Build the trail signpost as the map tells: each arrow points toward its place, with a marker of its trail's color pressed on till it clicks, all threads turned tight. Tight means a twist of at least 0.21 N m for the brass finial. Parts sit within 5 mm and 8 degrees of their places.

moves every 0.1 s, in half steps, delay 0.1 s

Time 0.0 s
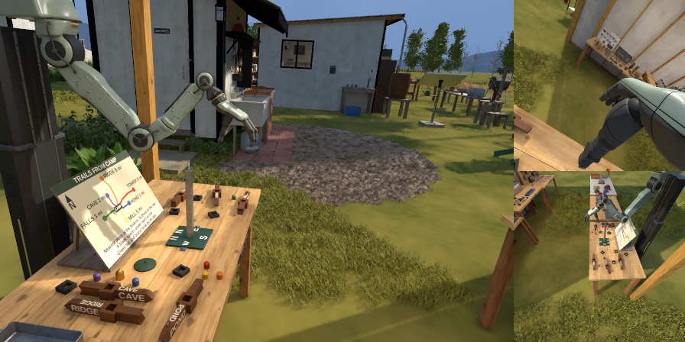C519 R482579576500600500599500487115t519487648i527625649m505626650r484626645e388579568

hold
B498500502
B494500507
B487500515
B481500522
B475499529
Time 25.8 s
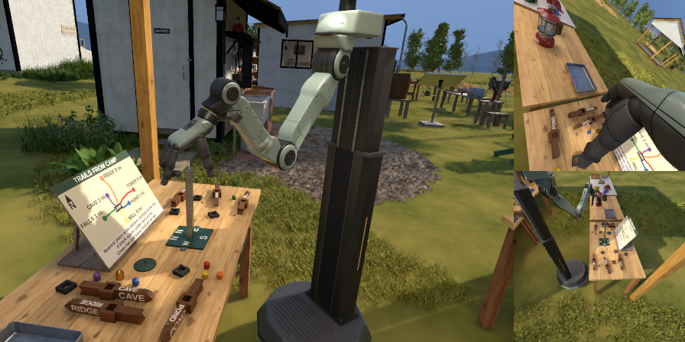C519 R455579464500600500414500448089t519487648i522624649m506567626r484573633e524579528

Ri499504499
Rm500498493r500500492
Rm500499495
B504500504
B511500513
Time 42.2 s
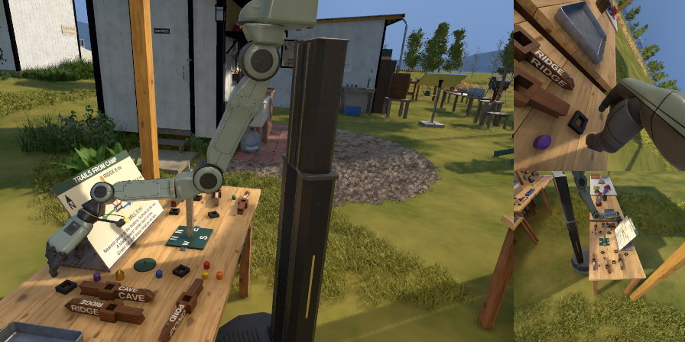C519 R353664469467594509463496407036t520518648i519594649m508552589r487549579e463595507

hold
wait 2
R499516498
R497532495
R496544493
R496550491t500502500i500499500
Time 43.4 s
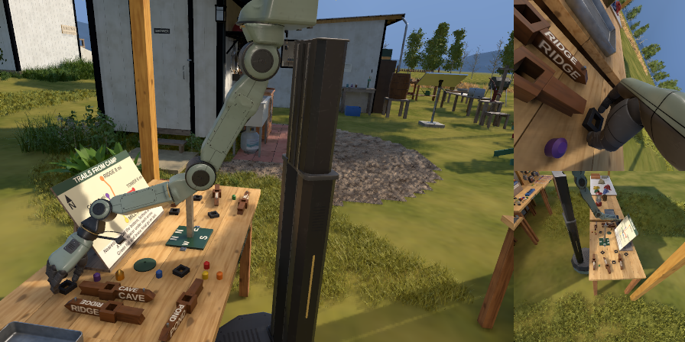C519 R352679467467594510463497407030t520522649i519590649m508552589r487549579e456592505

R502506500t500503500i500496500
Rt500504500i500496500
Rt501504500
Ri500496500
Rt501502500i500499500
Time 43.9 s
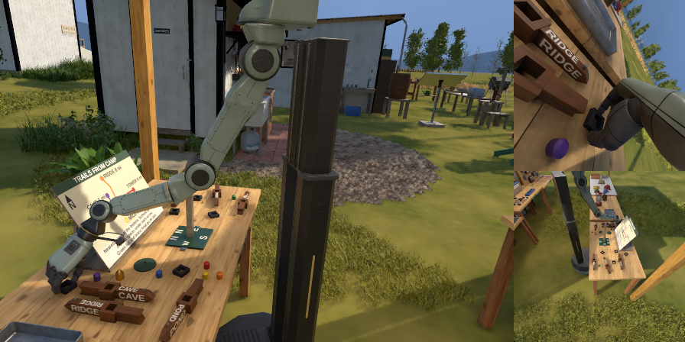C519 R352679467467594510463497407026t518524649i520585650m508552589r487549579e456592505

Rt502506499i501495499m500500498r500500498
Rt502510498i501492498m500500496r500500496
R500502500
R502488500498500500500t502511499i501492499m500500496r500500496
R503470503498502500500m500500496r500500497
R504448507497506497500m500500496r500500497
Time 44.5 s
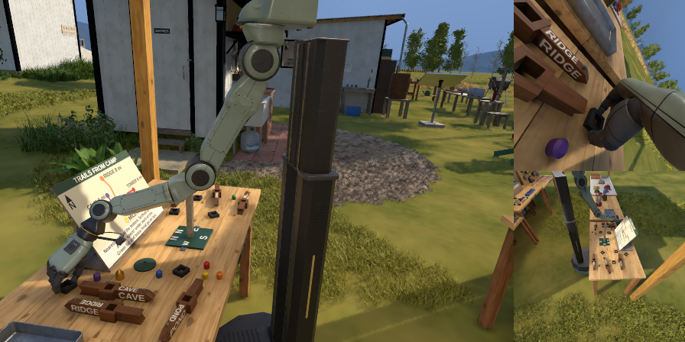C519 R352679467467594510463497407023t519526648i520584649m508552585r487549575e457592505

R508430510496510493500i501491498m500500496r500501497
R513416515496514491500t500508498m500500496r500501497
R515406522494518488500t500509498i501490498m500500496r500501497
R516404526494520488500r500501497
R518404531494522488500m500501498
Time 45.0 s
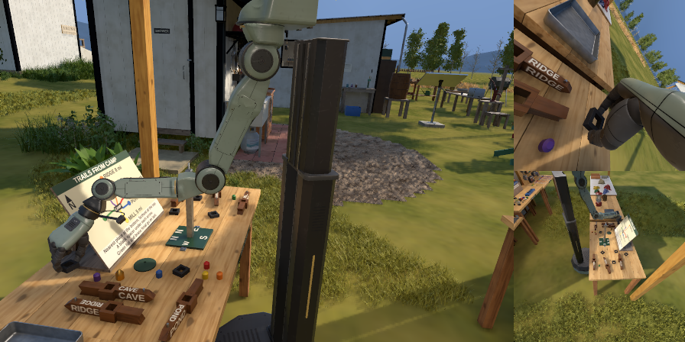C519 R355658471474596509453496412023t519526648i520584650m508552578r487550570e465596508

R517404535496524493500r500501498
R518408539499524496500
R517408541500524498500
R515410542502524500500
R514410544504524501500
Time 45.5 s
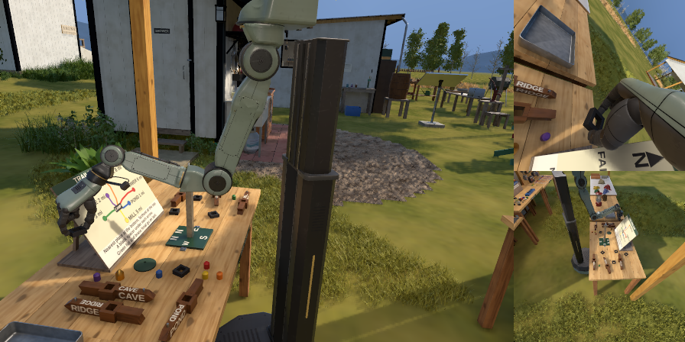C519 R360635480481598510436496423024t519526648i520584650m508553577r487551568e471598510

R514412544506526501500
R513420542505524503500
R510430537505520503500
R507442530506516501500
R506454526506514501500
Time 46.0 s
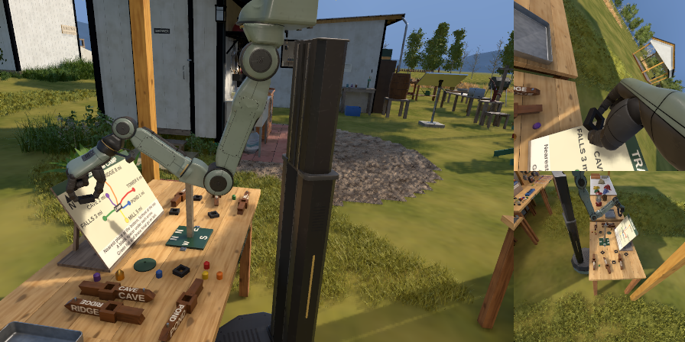C519 R365609493481596518420495440024t519526648i520584650m508553577r487551567e471598510

R504468519504510501500
R504478511504506501500
R501488504
hold
hold
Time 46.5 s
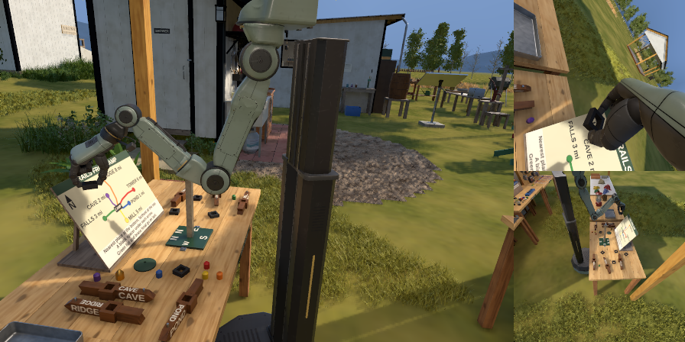C519 R366601497481596523415496447024t519526648i520584650m508553577r487551567e469597510

B499500499
B493500496
B482500490
B470500483
B460501477
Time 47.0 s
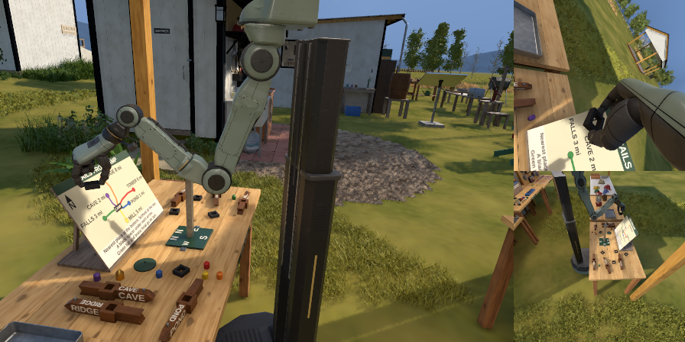C519 R368602500482596523415497448024t519526648i520584650m508553577r487551567e472597512

R509494504 B452501472
B448501471
R500500500 B447501471
B450501471
B455501474
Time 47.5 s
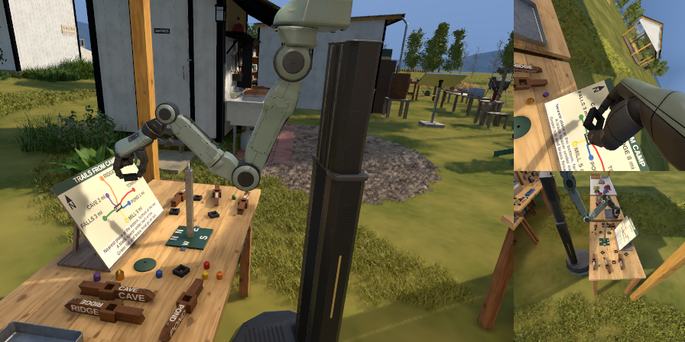C519 R394601521484596525410496457024t519526648i520584650m508553577r487551567e497597522

B463501479
B474501485
B486500492
hold
hold
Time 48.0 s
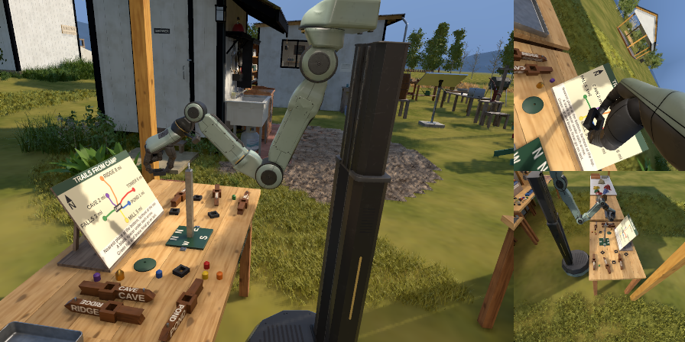C519 R413600534486596526407496464024t519526648i520584650m508553577r487551567e515597527

R496502498
hold
hold
hold
hold
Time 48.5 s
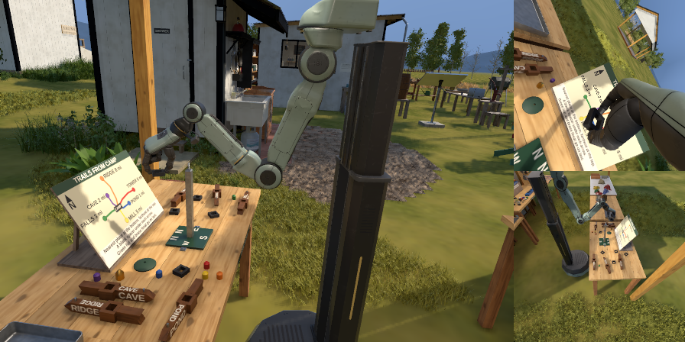C519 R412601534486596526407496464024t519526648i520584650m508553577r487551567e515597527

hold
R506492508500504500500
R517482519502510500500
R525472529502516500500
R529466537502520500500
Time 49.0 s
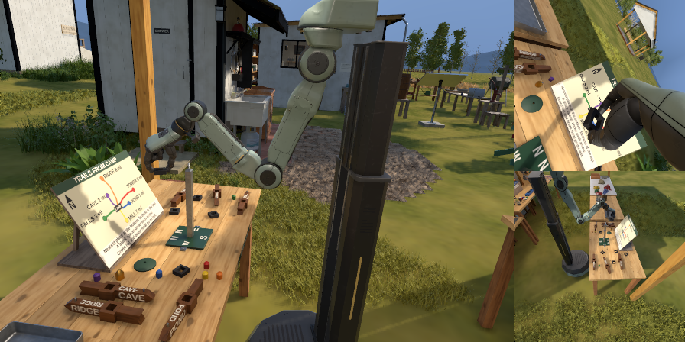C519 R414599536487595527406496467024t519526648i520584650m508553577r487551567e515597527

R534458547502524500500
R540454553500526500500
R546458556500528500500
R548468558502528498500
R544488556504526498500
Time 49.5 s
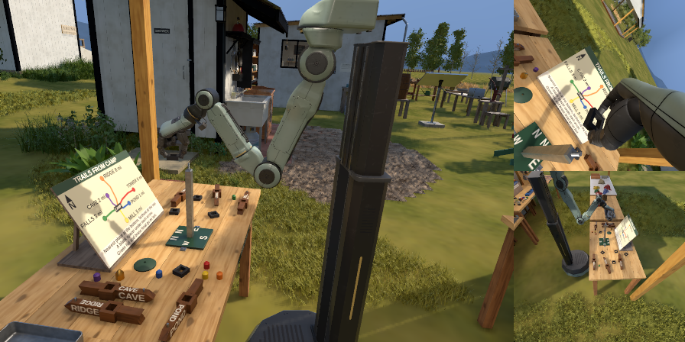C519 R424588549493595530401496490024t519526648i520584650m508553577r487551567e515597530

R538508549504524498500
R533518539504520498500
R525518531504514498500
R517514521504510498500
R511510514
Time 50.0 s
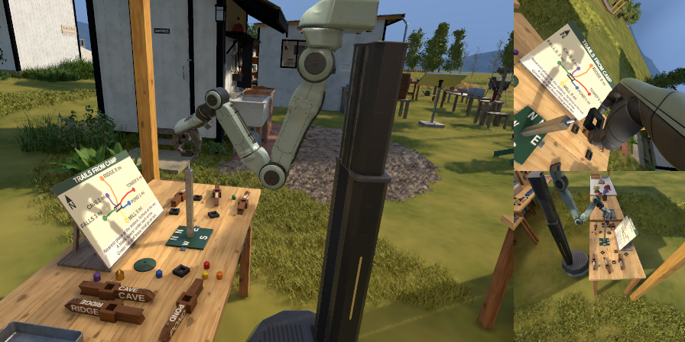C519 R435589562500594533401496510024t519526648i520584650m508553577r487551567e521599531

R504506506502502500500
R500502502
hold
hold
hold
R501502480
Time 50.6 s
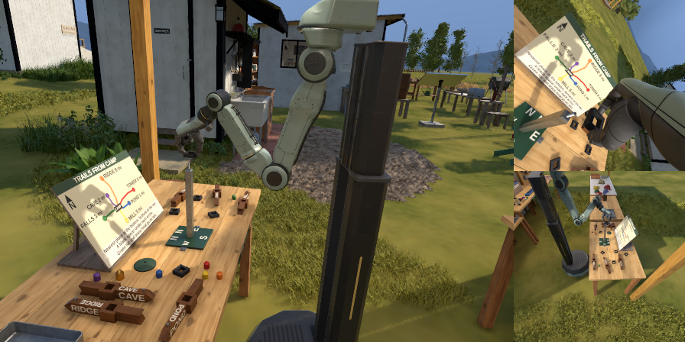C519 R436591564501594534401497513024t519526648i520584650m508553577r487551567e523599530

R501506462500502500500
R502512452
R502520452
R501530470
R500538490
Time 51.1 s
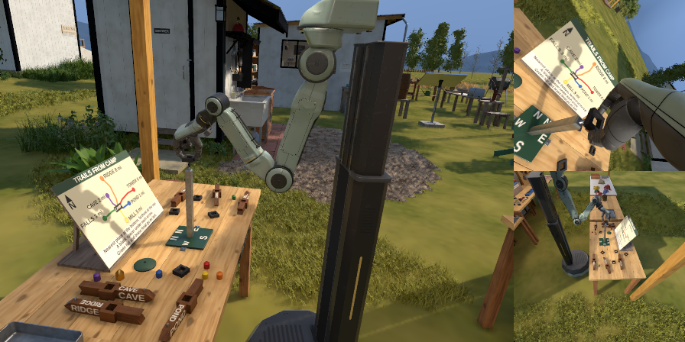C519 R437594554501594535401497514024t519526648i520584650m508553577r487551567e526600527

R500538500
R500532500
R500524498
R500518498
hold
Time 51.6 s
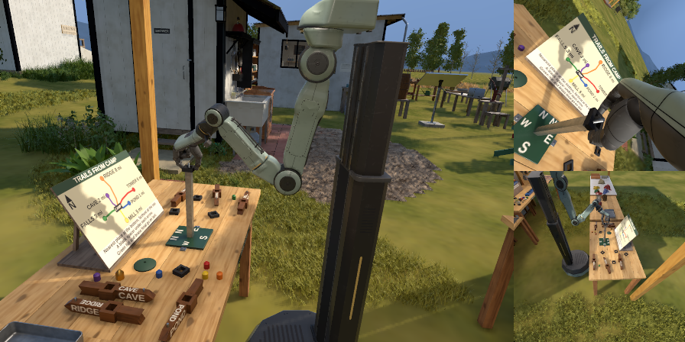C519 R437603553502594534401497514024t519526648i520584650m508553577r487551567e533602526

hold
R500500500
hold
R500502500
R502512500498500500500
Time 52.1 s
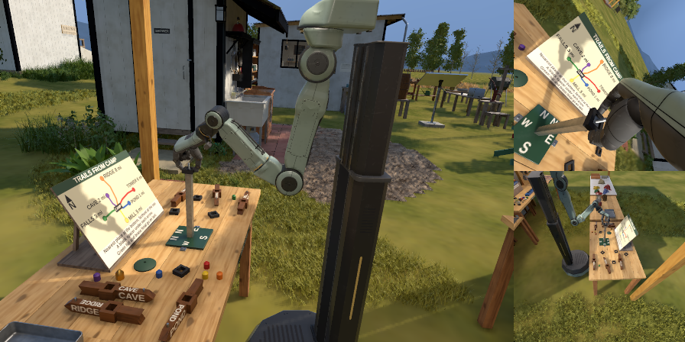C519 R437604553501594534401497513024t519526648i520584650m508553577r487551567e534602525

R502522502492500502500
R502518504484500501500
R502512506478500503500
R502512506472500505500
R504518508468500503500
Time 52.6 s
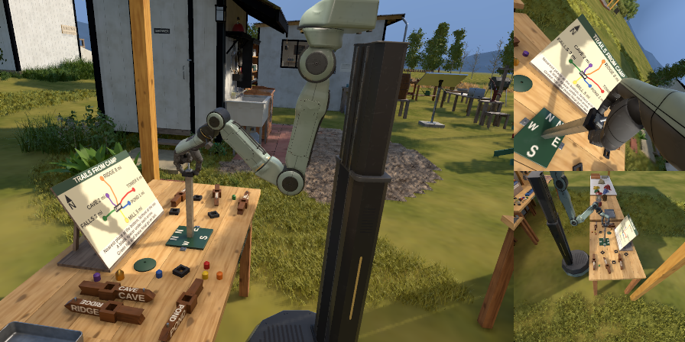C519 R437607553500597524401496514024t519526648i520584650m508554575r487551567e536602526

R504522508466498503500
R504524508466498505500
R504524506466500505500
R502518506468500505500
R502514506468498505500
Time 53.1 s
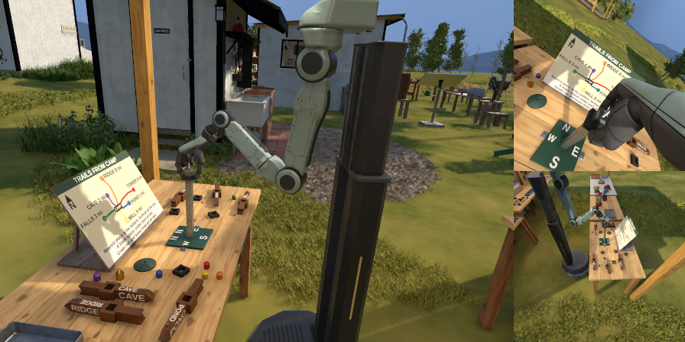C519 R437612554495600492401497514024t519526648i520585650m508553576r487551567e536602529

R502512506466498505500
R502514508466500505500
R502518508468500505500
R502526506470500505500
R502540504474500503500
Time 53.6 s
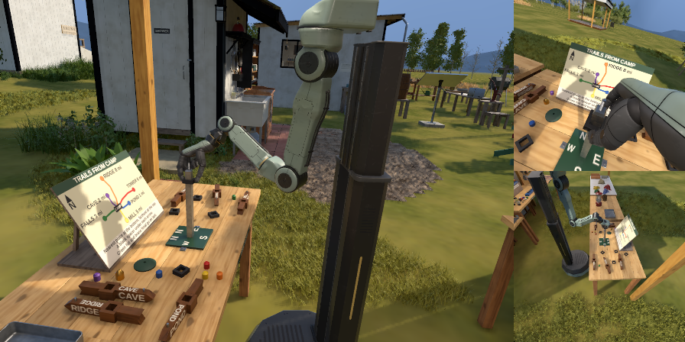C519 R437616554491592461401497514024t519526648i520585650m508553576r487551567e536602532

R502566502484498501500
R500590502
R500600500t499508498m500501499r500501500
R502598498
R502598500
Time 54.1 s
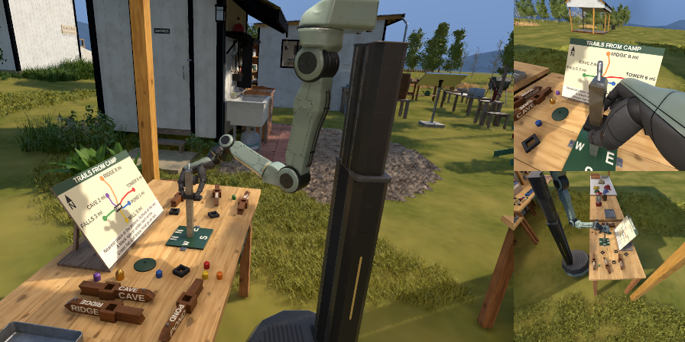C519 R437635555491585449401497513024t519526648i520584650m508554576r487551567e539602531

R502600500
R502600500
R502596498
R502586500
R502574500
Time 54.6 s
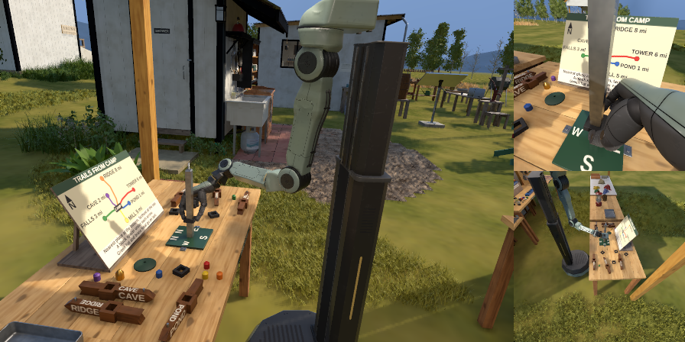C519 R437662555490585449401497514024t519526648i520585650m508554575r487552567e539602531

R502560500
R502546498502500500500
R502532500
R500518500
R500508498
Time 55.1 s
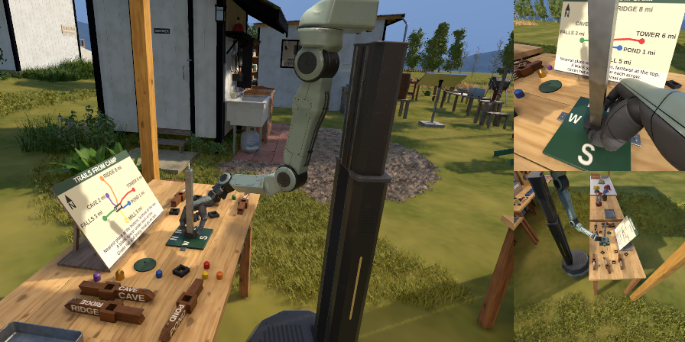C519 R437676555490585449401497514024t519527648i520585650m508554575r487552567e536602533

hold
hold
Rt500504500i501495499
R502502498t499500500i500500501
Rt500499500i500501500
R500500500
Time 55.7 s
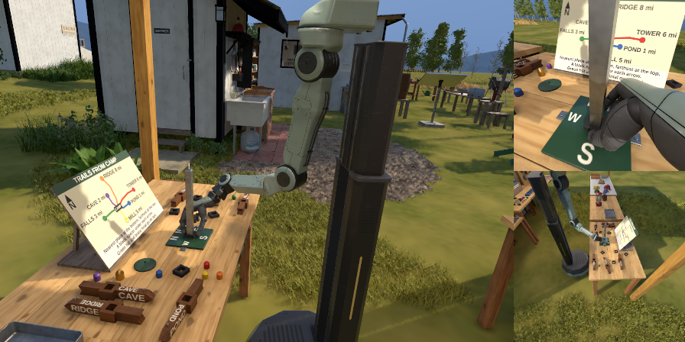C519 R437677555490585449401497514025t519526648i520586650m508554575r487552567e536602533

R500486508t500498500i500500499
R501470516t500498500i500501500
R503450522502498500500t500495500i500504500
R501434526t500500501i500499500m500498514r500497512
R497418526502496500500t500504501i500495500
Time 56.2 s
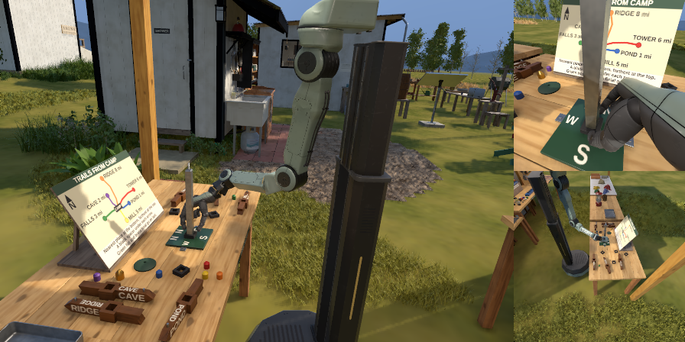C519 R438671558490586450401497514029t519524648i520588650m508554575r487552567e537602533

R497406524504492498500i500495500r500498510
R495398522504490498500t500505500i500497500
R493398518504490500500t500504499i500497499
R492398510506488500500t500501500i500499500
R490398506506488498500t500501500i500499500
